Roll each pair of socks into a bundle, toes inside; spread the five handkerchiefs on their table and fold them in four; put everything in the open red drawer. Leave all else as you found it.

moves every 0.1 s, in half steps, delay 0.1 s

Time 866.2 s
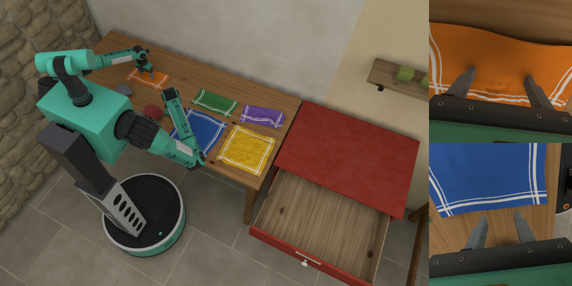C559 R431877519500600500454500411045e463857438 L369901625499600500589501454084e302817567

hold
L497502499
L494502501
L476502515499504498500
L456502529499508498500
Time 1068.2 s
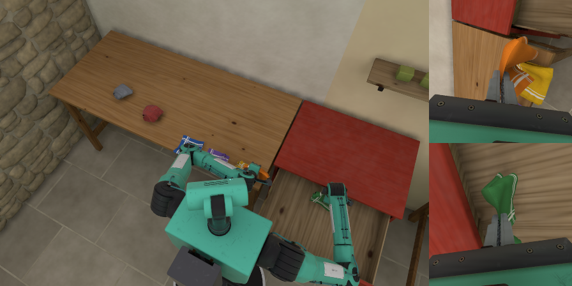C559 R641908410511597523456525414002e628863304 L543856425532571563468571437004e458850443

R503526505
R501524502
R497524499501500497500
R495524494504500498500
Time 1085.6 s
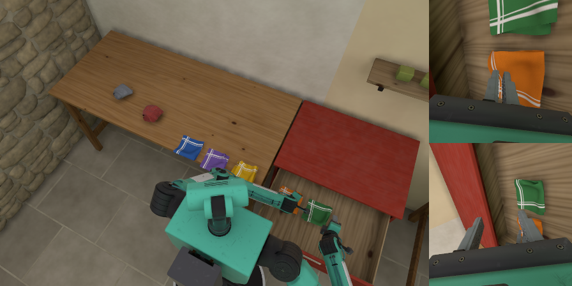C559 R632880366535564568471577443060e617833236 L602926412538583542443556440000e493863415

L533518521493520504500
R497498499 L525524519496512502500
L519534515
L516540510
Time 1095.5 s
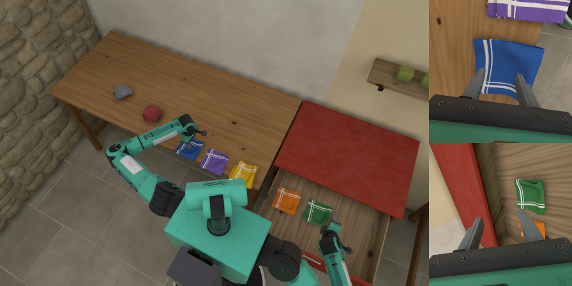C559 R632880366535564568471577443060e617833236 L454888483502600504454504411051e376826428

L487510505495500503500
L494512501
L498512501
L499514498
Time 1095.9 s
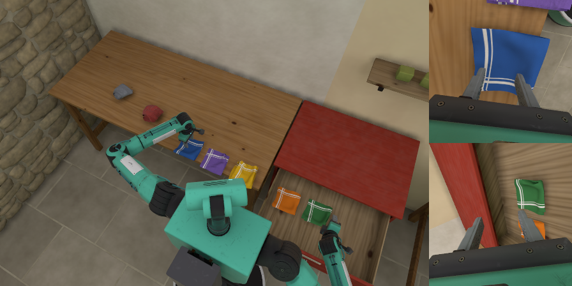C559 R632880366535564568471577443060e617833236 L450890485500600500454500411051e377826429

L501516497
L501516497
L500516500
L500518500
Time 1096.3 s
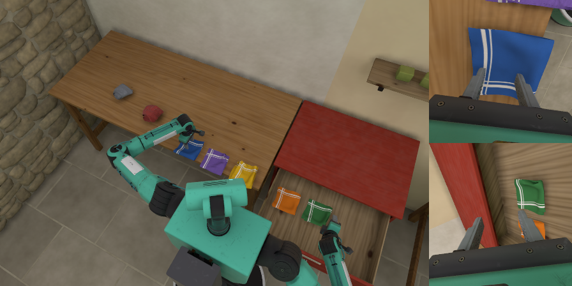C559 R632880366535564568471577443060e617833236 L450894485500600500454500411051e377827428

L499520498
L499520498
L499518498
L499512498
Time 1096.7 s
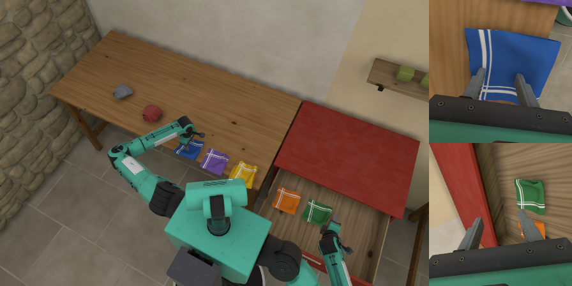C559 R632880366535564568471577443060e617833236 L450899485500600500454500411051e378829428

L499504498500500500497
L501498497500500500509
hold
hold
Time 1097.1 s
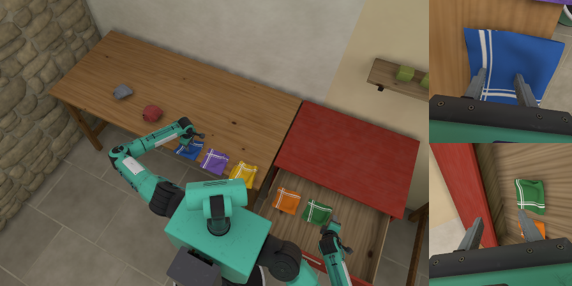C559 R632880366535564568471577443060e617833236 L450900485500600500454500411050e378830428

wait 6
L499502498
L499506498
hold
hold
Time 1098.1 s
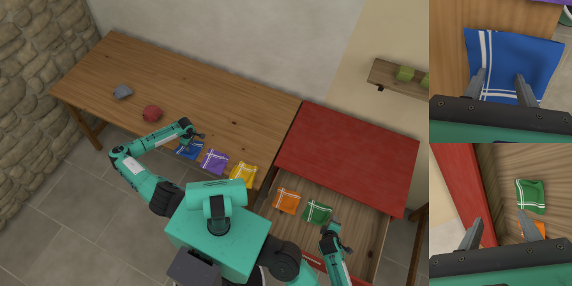C559 R632880366535564568471577443060e617833236 L450901485500600500454500411050e378830428

hold
L499504494
L497504490e498494501
L495504489
L495504489
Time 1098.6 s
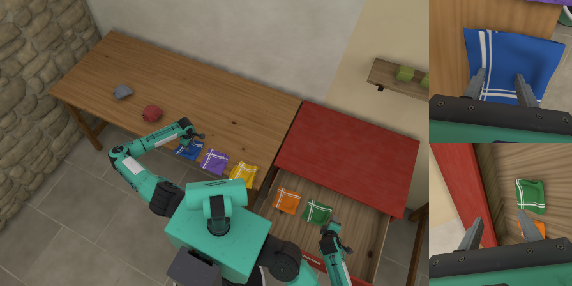C559 R632880366535564568471577443060e617833236 L450901484500600500454501411050e378829428

L494504488
L492504488
hold
hold
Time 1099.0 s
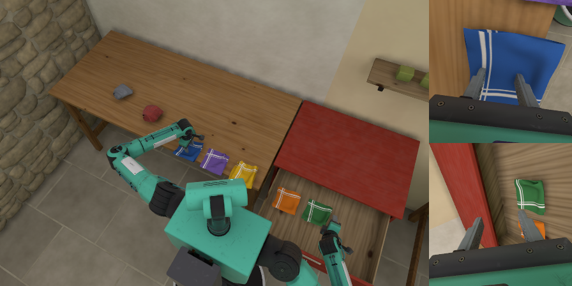C559 R632880366535564568471577443060e617833236 L450901483501600500454501411050e376828427

hold
L498474496
L498446496
L499440498
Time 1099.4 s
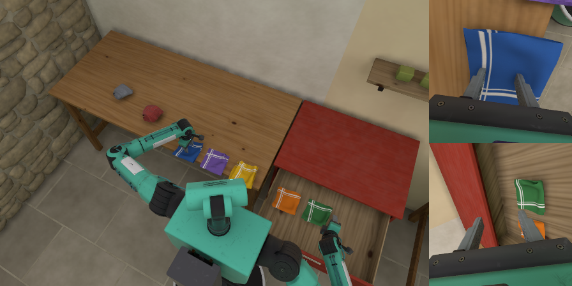C559 R632880366535564568471577443060e617833236 L449900482500600500454500411050e376827427

L496452497503500501500
L497468495511500495500
L495480491520500490503
L489486483523500488500
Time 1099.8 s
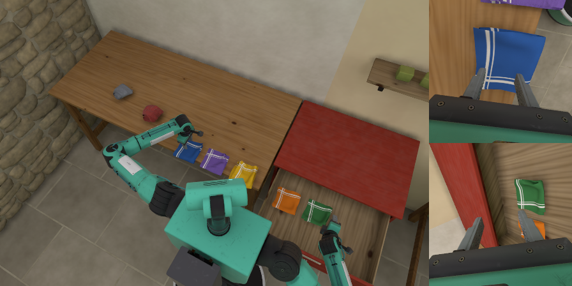C559 R632880366535564568471577443060e617833236 L449889482502600504454504411050e373822426

L487486475523500488500
L485488467524500485500
L483490466524500485500
L482492464525500487500
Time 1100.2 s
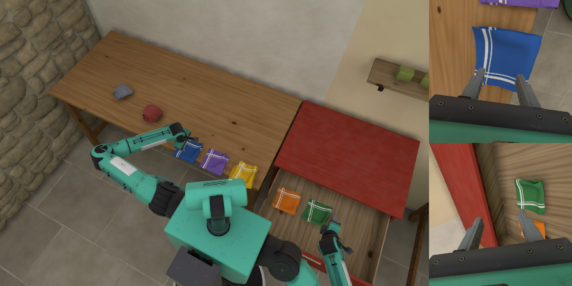C559 R632880366535564568471577443060e617833236 L447886477511597522456524414053e363811418

L483494466525500487503
L484498468527498486500
L484500468528498485500
L484502463529500483500
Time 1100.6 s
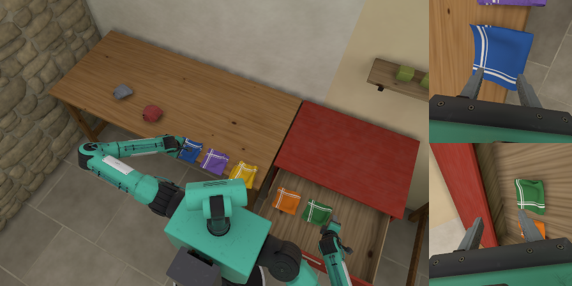C559 R632880366535564568471577443060e617833236 L443885471519591538458542419056e357795411

L483504462529500483503
L484506463528500485500e491478482
L485506470528500485500e491498482
L490508480530500485500e495510494
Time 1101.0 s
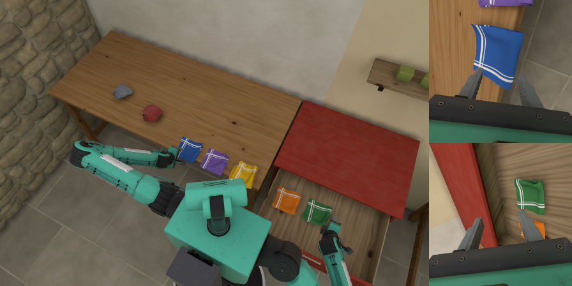C559 R632880366535564568471577443060e617833236 L439886463528578556465563431059e355785407

L495510487532500484500
L501512493528500484500
L502514499522500486500
L502520504520500490500
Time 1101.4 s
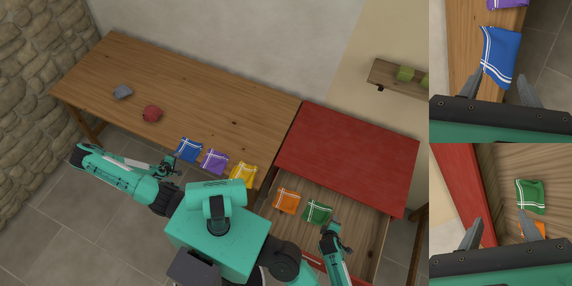C559 R632880366535564568471577443060e617833236 L438889459537558573474582449059e355789407

L503524505520500490500
L503526505518500491500
L504530507518498491500
L505534511520498490500
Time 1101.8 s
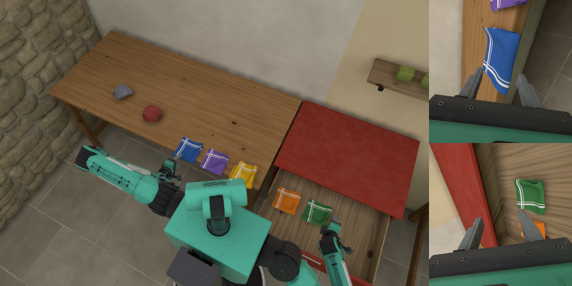C559 R632880366535564568471577443060e617833236 L438894459541545579479589459059e356799410

L506534512518500491500
L505524509512500494500
hold
hold
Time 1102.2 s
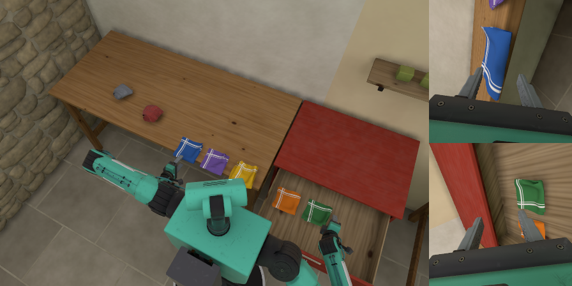C559 R632880366535564568471577443060e617833236 L440902462544531584486595472059e359811412

hold
L506496508500500500503
L514494518500500500505
L515494521
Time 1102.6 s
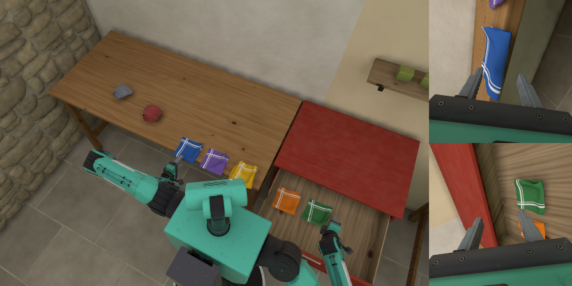C559 R632880366535564568471577443060e617833236 L440901463544531585486595473062e360811412

L514494522
L513494520
L512494519500500500493
L508492512
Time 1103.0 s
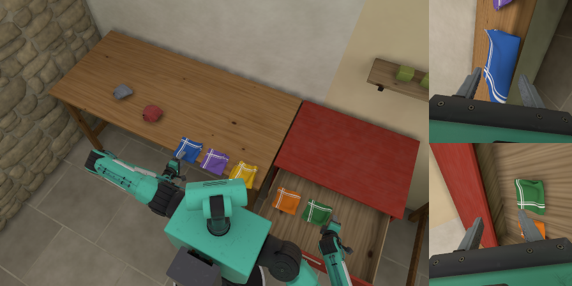C559 R632880366535564568471577443060e617833236 L443901468544531585486595473064e360812413

L503490501500500500484
L498490496
L498490496501500502491
L498490496
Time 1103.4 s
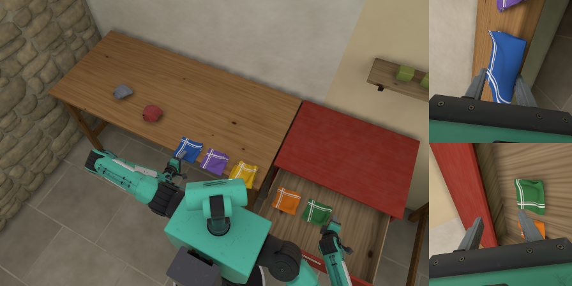C559 R632880366535564568471577443060e617833236 L444899470544531585486595472047e360812414

L498490496500500500491
L498496496
L498504496500500500490
L498508496
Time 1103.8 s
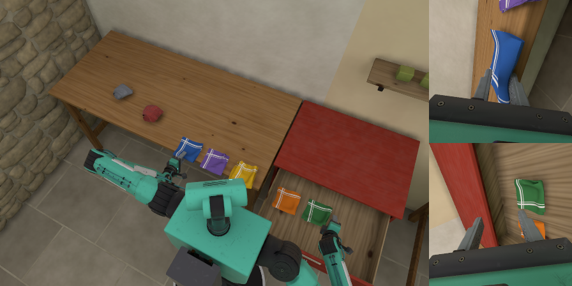C559 R632880366535564568471577443060e617833236 L444898469543531585486595472029e360811413

L498508496500500500491
L498506496
L498506496500500500495
L498508496500500500495
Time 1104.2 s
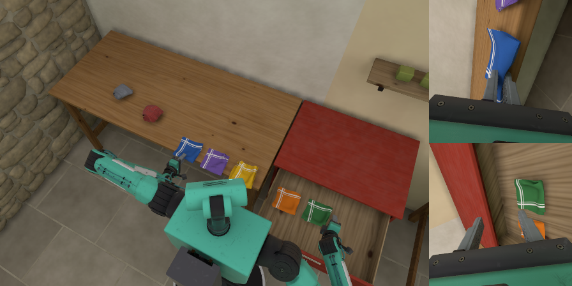C559 R632880366535564568471577443060e617833236 L444900469543531585486595472010e360812413

L501508497
L501504497
hold
L499502498
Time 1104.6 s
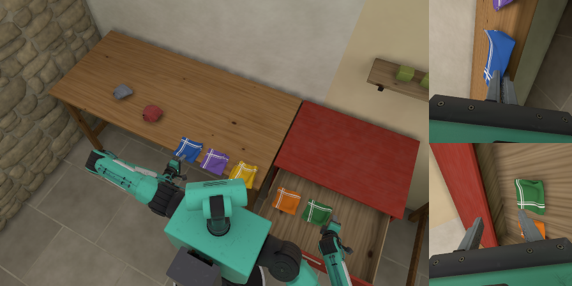C559 R632880366535564568471577443060e617833236 L444901468543531585486595473004e361813414

hold
hold
L500494500495500503500
L500488500491500505500
L501484502489500505500
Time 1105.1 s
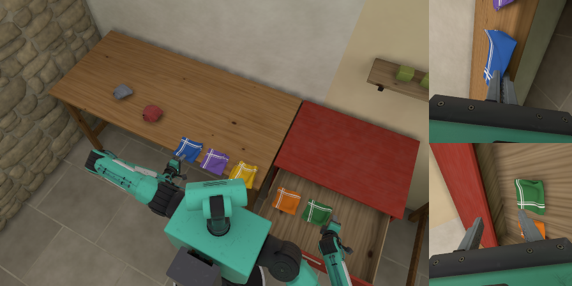C559 R632880366535564568471577443060e617833236 L444900469543533584485594471004e360812414

L503482501489500505500
L501480502491500505500
L501480502491502505500
L502482504491502505500
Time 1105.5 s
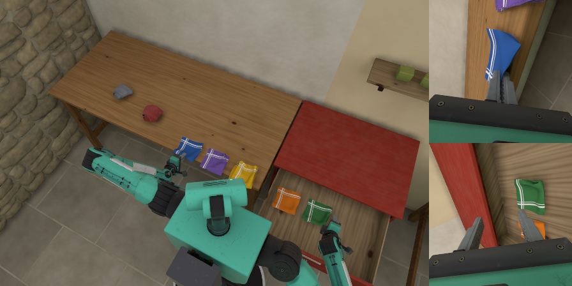C559 R632880366535564568471577443060e617833236 L444897469542541581481591464003e359807413

L503482501491500505500
L501482502491500505500
L504480503491500505500
L502480504489500505500
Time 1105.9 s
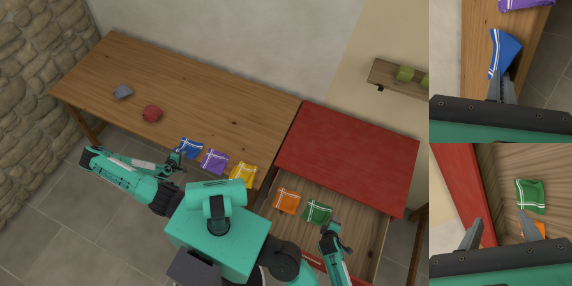C559 R632880366535564568471577443060e617833236 L445893470540547578479588458003e358802412

L502480504489500505500
L502480504489500505500
L502478504489500505500
L505476504489500505500
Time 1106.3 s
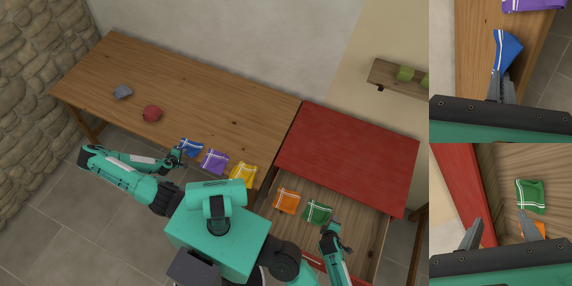C559 R632880366535564568471577443060e617833236 L445889472538556574475583450003e357798411

L507476505489502505500
L505476506489502505500
L505474506490500507500
L507474505490500507500
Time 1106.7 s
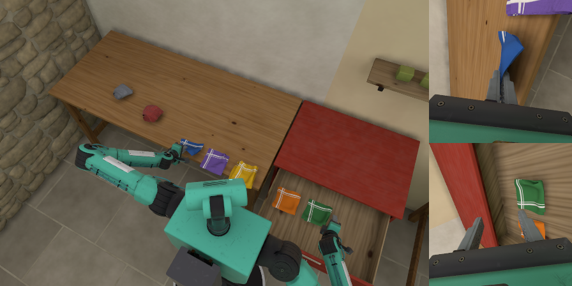C559 R632880366535564568471577443060e617833236 L447884473536563569471578444003e356795410

L508474507489500505500
L507476505488500506500
L507476505488500506500
L507476505489500505500
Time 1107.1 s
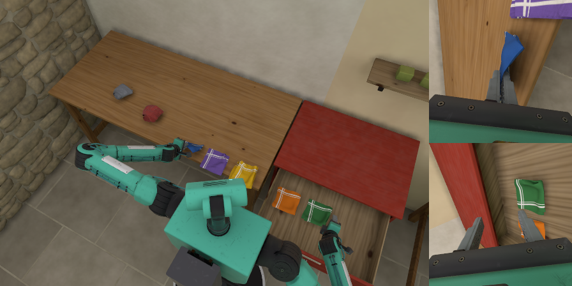C559 R632880366535564568471577443060e617833236 L448878475532570563468571437003e356793410

L506478504489500505500
L505480502489500505500
L506482499489500505500
L504488498
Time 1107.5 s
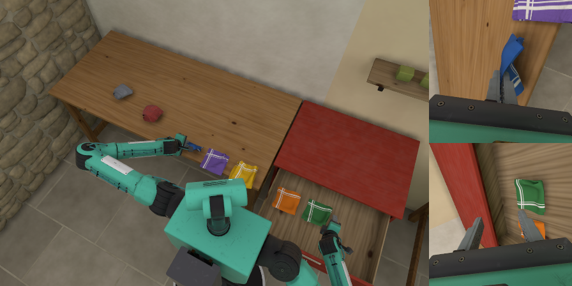C559 R632880366535564568471577443060e617833236 L450874476529577557465564432003e356793410

hold
L499498498500500500500
hold
hold
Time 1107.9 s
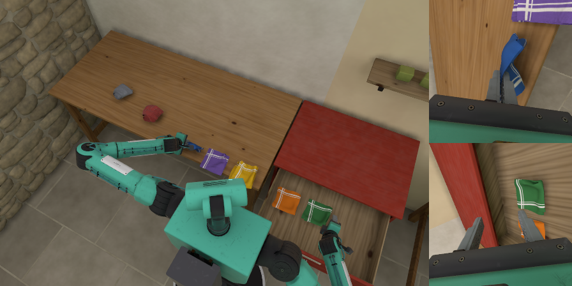C559 R632880366535564568471577443060e617833236 L450873476529578556464563431003e357794411

L501494497495500503500
L503488496491500505500
L505486493491500505500
L509488491493500504500
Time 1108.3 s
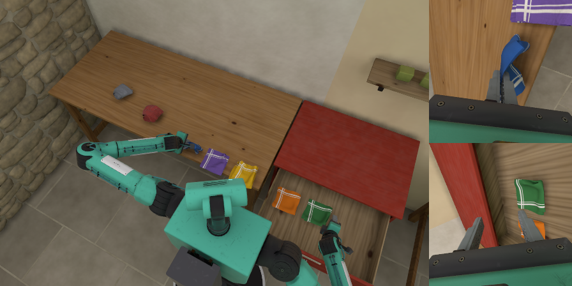C559 R632880366535564568471577443060e617833236 L451872476527581552463559428003e357794411

L516490487495500503500
L521488485495500503500
L525488483495500503500
L528490481496500505500
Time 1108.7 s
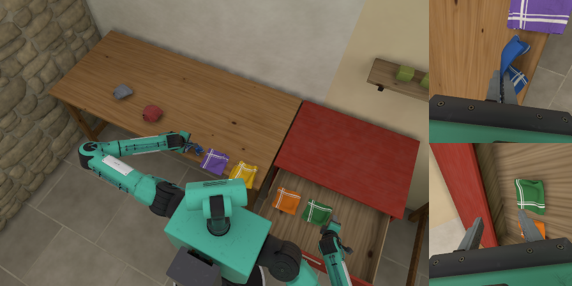C559 R632880366535564568471577443060e617833236 L455869474525584548462555425003e358797413

L536490477495500503500
L541488475495500503500
L544490471495500503500
L547492469495500503500
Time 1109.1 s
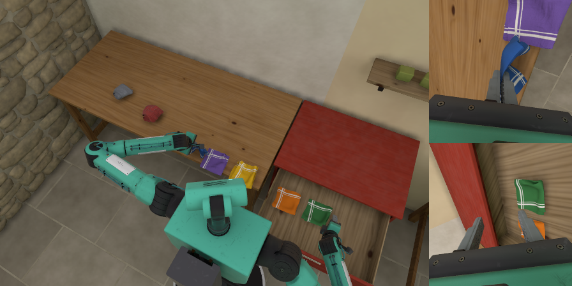C559 R632880366535564568471577443060e617833236 L463867469523586545461550423003e362803418

L552492466495500503500e537538542
L556490465495500503500e545544544
L560490463496500502500e554552544
L562492459495500503500e562554547
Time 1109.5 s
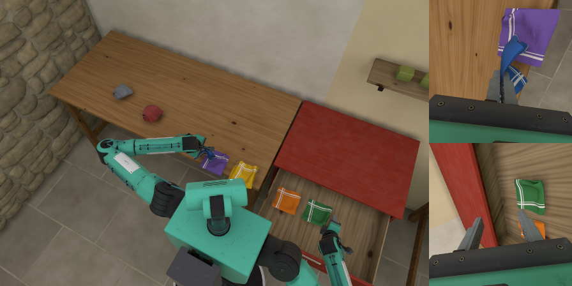C559 R632880366535564568471577443060e617833236 L475866462521588541460547421003e370813427

L566494457495500503500e573552550
L569494456495500503500
L571494455495500503500
L574494451495502503500
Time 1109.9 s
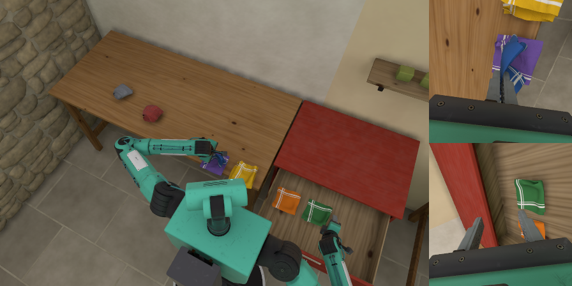C559 R632880366535564568471577443060e617833236 L489865454520590538459543420003e385824437

L576494450495502503500
L577494449495500503500
L580496446495498503500
L581498443495500503500e618518529
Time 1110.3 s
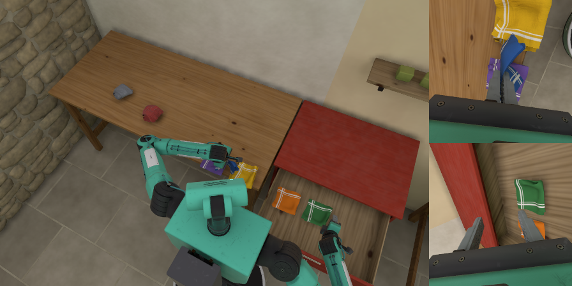C559 R632880366535564568471577443060e617833236 L508864442517592534458538418003e408834446

L583498442495500503500e616480537
L576498446495500503500e607458537
L545498466e566470523
L513498486e520488508
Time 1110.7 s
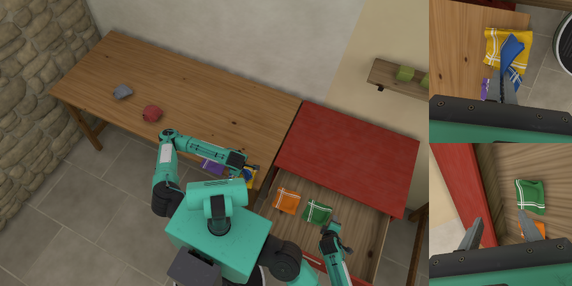C559 R632880366535564568471577443060e617833236 L525864430515594531457534417003e434833454

hold
hold
hold
hold
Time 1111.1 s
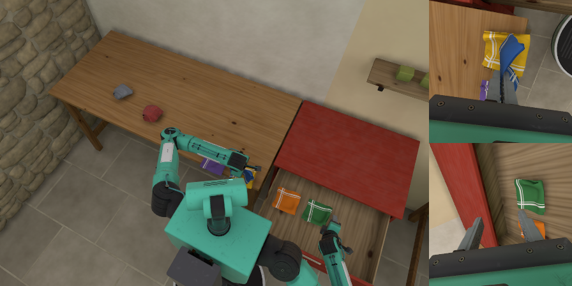C559 R632880366535564568471577443060e617833236 L526864430515594530457534416003e437831454

hold
L496500502
hold
hold
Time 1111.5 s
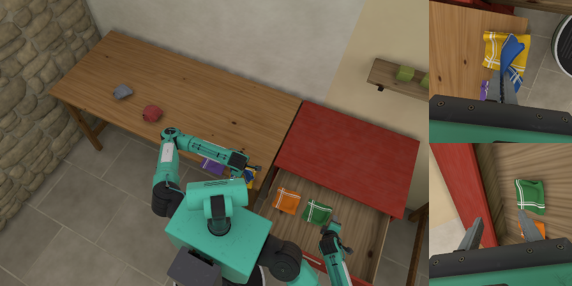C559 R632880366535564568471577443060e617833236 L526864430515594530457534416003e437831454

hold
hold
hold
hold
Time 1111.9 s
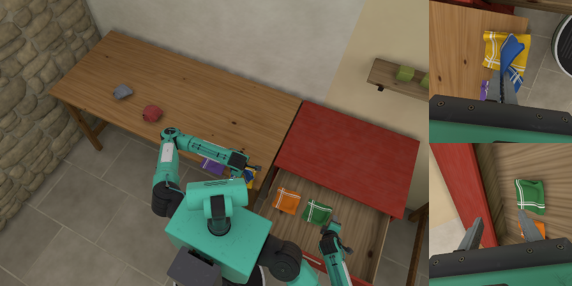C559 R632880366535564568471577443060e617833236 L526864430515594530457534416003e436831454

hold
hold
hold
hold
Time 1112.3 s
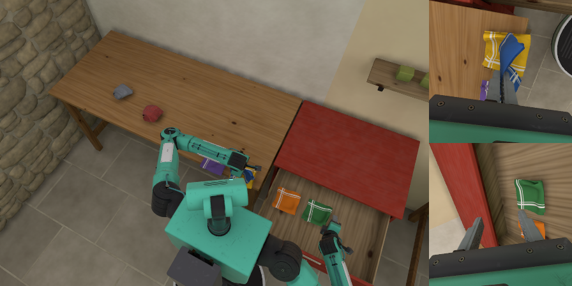C559 R632880366535564568471577443060e617833236 L526864430515594530457534416003e436831454

hold
hold
hold
hold
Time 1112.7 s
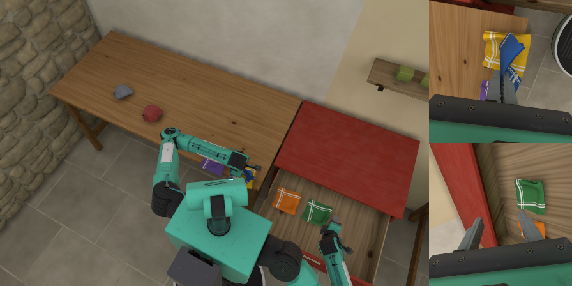C559 R632880366535564568471577443060e617833236 L526864430515594530457534416003e436831454

B501497500
B504488500
B508475500
L505498497 B513462500
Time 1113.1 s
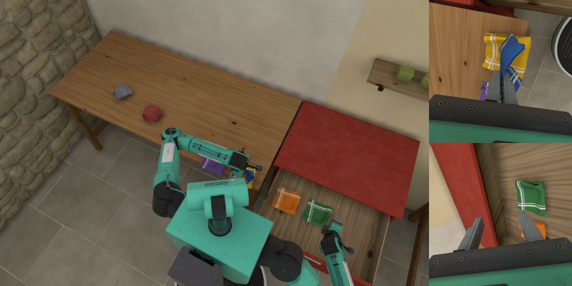C559 R633879366535564568471577443060e619833236 L527864430516594530457534416003e439831454

B516452500
B518446500
B519445501
B518447501
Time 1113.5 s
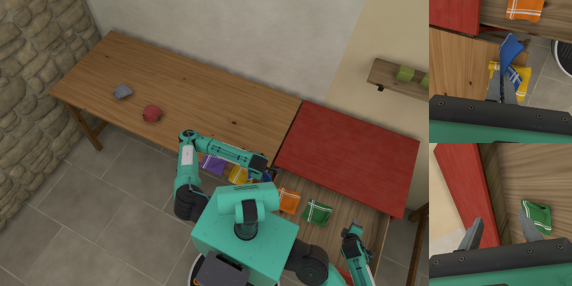C559 R658880362535564568471577443060e640833233 L552864426515594530457534416003e459831451

B515454500
B512463500
B508476500
B504489500
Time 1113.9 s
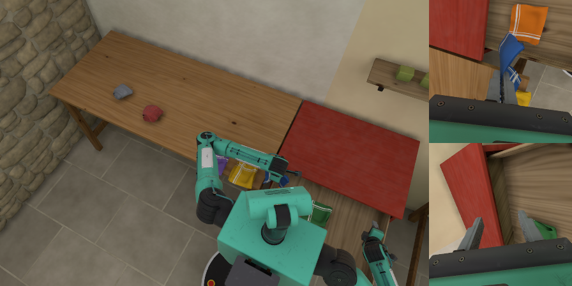C559 R678880359535564568471577443060e661833229 L572864423515594531457534416003e480831447

hold
hold
hold
hold
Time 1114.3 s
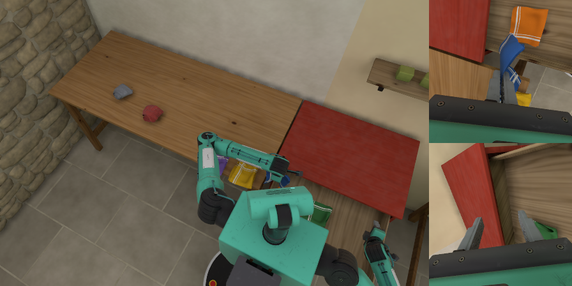C559 R678879359535564568471577443060e664833229 L572864423516594530457534416003e482831447

hold
hold
hold
hold
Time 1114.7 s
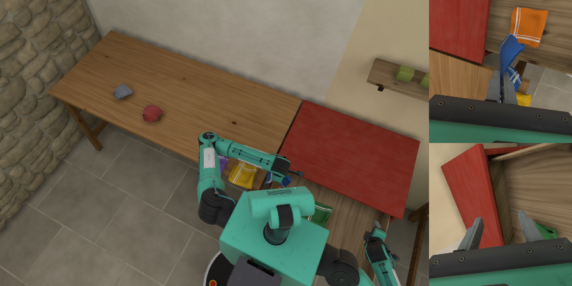C559 R679880359535564568471577443060e664833229 L573864423515594530457534416003e483831447

hold
hold
hold
L506504477498500501500e521492505
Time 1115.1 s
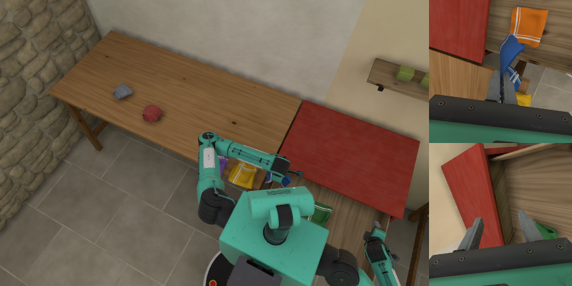C559 R679880359535564568471577443060e664833229 L572864423515594530457534416003e483831447

L515510454495500503500e543482509
L519514445493500504500e549470513
L516520444493500504500e547484505
L511524443494500501500e544500498
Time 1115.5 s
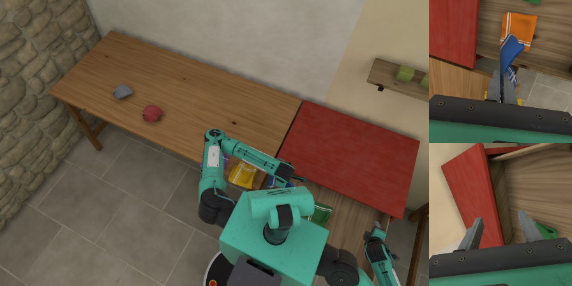C559 R679880359535564568471577443060e664833229 L576867413513595527457530415003e490827449

R497498499 L507526443494500501500e541492501
L504528442493500504500e543502496
L503530440493500504500e537522490
L499536436493500504500
